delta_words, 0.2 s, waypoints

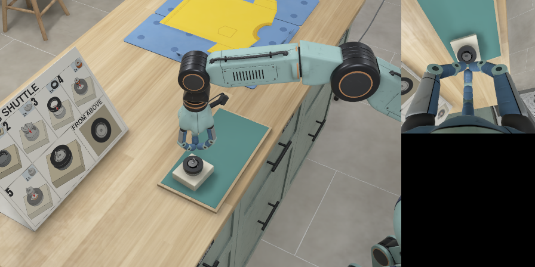R -12 989 868, 0 100 -1, 14 -1 -99, 5, tips 0 -12 143, 9 5 142, -8 5 142. Base. Camera 1126, 0 74 68, 100 0 0

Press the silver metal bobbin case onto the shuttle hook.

R left 4 down 16 cw 22 close 5t500504498i496498499m504498498
